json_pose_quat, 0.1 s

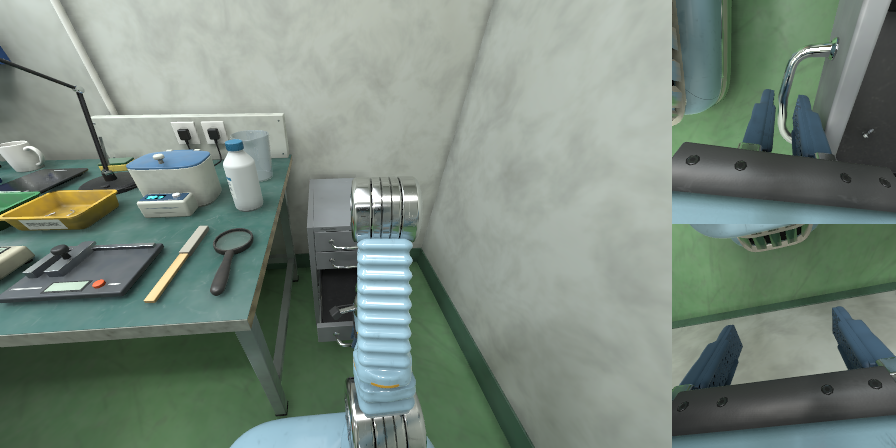R 311 24 861, 0 0 -100, 0 100 0, 94. L 64 439 385, -16 -12 -98, 3 99 -13, 22. Camera -23 89 1081, 6 81 -58, 100 -7 0
{"right": {"position": [0.311, 0.024, 0.861], "rotation": [0.001, 0.000, -1.000, 0.001], "gripper": 0.094}, "left": {"position": [0.064, 0.439, 0.385], "rotation": [0.079, -0.022, -0.995, 0.064], "gripper": 0.022}}

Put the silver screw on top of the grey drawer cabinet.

{"right": {"position": [0.311, 0.024, 0.860], "rotation": [0.001, 0.000, -1.000, 0.000]}, "left": {"position": [0.068, 0.452, 0.434], "rotation": [0.056, -0.078, -0.994, 0.044]}}
